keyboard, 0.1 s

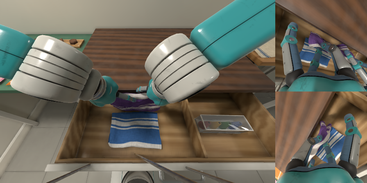R 75 285 178, 10 92 39, -23 40 -89, 0, tips 0 -3 125, 75 0 122, 0 9 127, -75 0 122. L -86 287 176, 10 92 39, 23 -40 89, 0, tips 0 7 125, 75 0 122, 0 -4 127, -75 0 122. Base. Head -1 56. Camera 1157, 0 83 56, 100 0 0

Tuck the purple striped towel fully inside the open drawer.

-
